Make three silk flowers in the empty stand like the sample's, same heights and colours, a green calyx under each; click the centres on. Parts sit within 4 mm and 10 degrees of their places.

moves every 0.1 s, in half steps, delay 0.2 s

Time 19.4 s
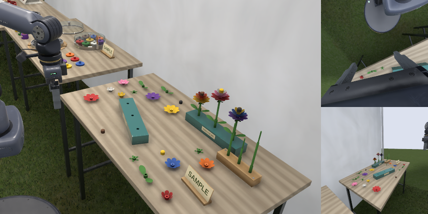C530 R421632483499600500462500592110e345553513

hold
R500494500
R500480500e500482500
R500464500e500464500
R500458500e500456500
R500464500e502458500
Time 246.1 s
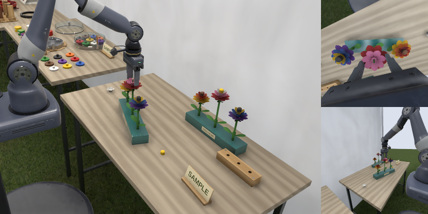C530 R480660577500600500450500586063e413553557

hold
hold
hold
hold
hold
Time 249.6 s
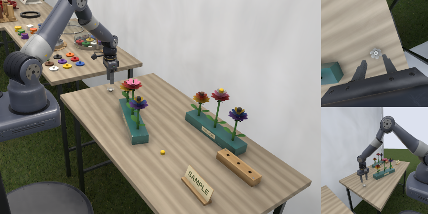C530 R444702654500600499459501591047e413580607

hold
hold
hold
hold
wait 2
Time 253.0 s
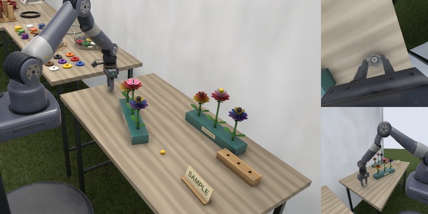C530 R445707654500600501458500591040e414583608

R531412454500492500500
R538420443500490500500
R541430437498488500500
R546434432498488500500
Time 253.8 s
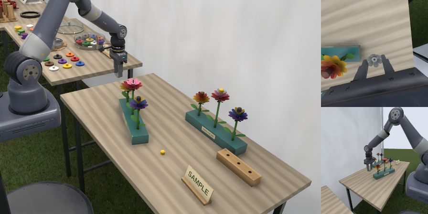C530 R460676630500600501445499583040e413562584

R549448422498488500500
R549450422498488500500
R547450422500488498500
R547450422500490498500
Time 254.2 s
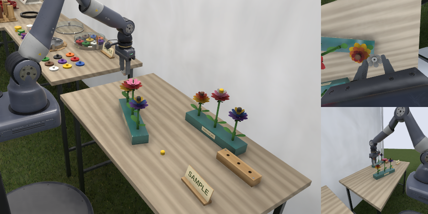C530 R470664613499600501437499578040e413557573

R547452420498490500500
R547456420498490500500
R545458419500490500500
R542464427500492500500
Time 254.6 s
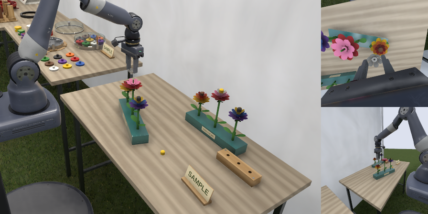C530 R480654595500600501431499573040e413554564

R534480440498494500500
R522494459
R511500479
hold
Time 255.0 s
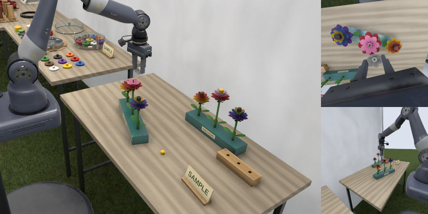C530 R487649582499600501428499570040e414554559

R498500498
hold
R496500497
R487500490
R474500480
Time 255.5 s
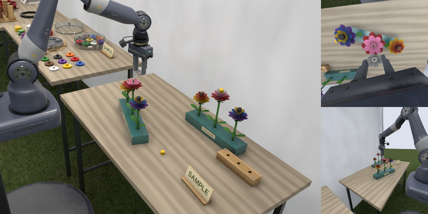C530 R487649581500600500428500570040e414554558

R471502476
R473506478
R482506485
R489504492
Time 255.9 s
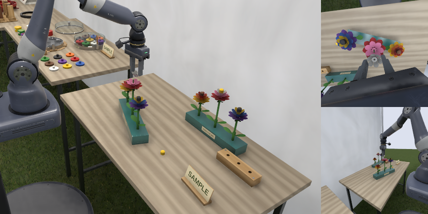C530 R482650578500600500428500570040e410551556

R496506497
R498510500
R500514500
R500514498
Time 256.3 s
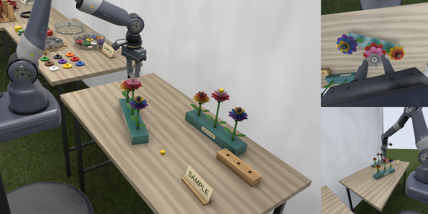C530 R481652577500600500428500570040e410551556

R498508498
hold
hold
hold
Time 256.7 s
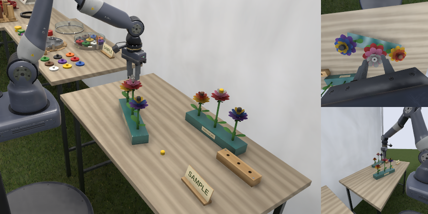C530 R480654576499600500428500570040e411552556

hold
hold
R500500502
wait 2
R498498498
hold
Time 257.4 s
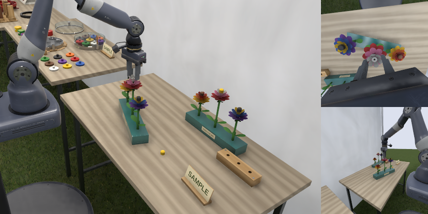C530 R481654577500600500428500570040e411552556

hold
R500510500
R500520500
R498516500
R498506498500500500507
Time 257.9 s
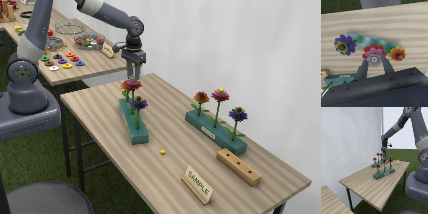C530 R481656577500600500428500570040e412552557

hold
hold
hold
hold
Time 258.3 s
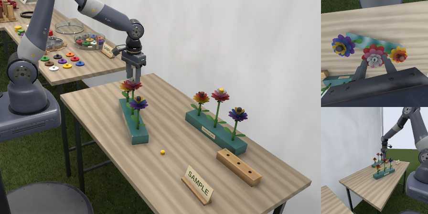C530 R481657577500600500428500570047e412552557

hold
R500476498500500500497
R505454495
R519458480500500498497
R535478464
R552502444500506500497
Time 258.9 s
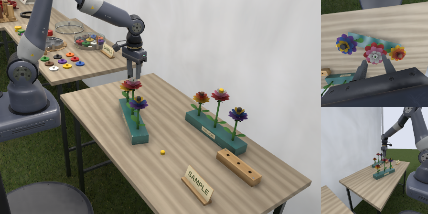C530 R482650575500600500428500570043e410551555

R562520430500514502500
R563534420500522500497
R560538417500526498500
R558542417500528498497
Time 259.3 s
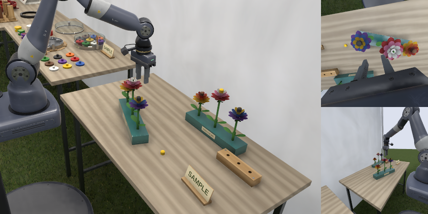C530 R494654561499600500435499576037e420556551

R555546419500530500500
R549552422498530500497
R545556423498530500500
R542564427500532498497
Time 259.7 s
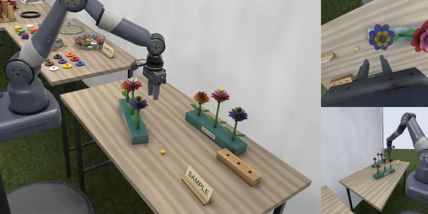C530 R506664543500600501453499588031e432564544

R540572431500532498500
R532580440498530500500
R527588449498528500500
R519594464500526498500
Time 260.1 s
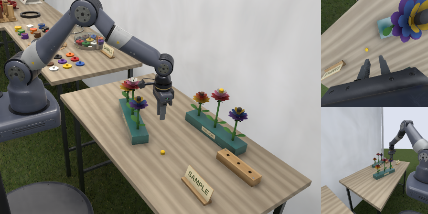C530 R514680528500600500475500597028e443576537

R512594473500524498500
R506580487500518500500
R501560494498510500500
R498532498498504498500
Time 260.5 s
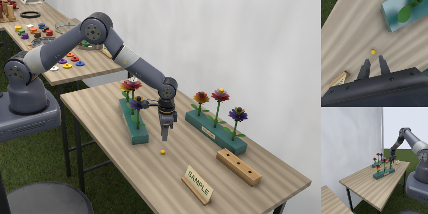C530 R517700521499600500492500600028e451588533

R498510500500502498500
hold
hold
hold
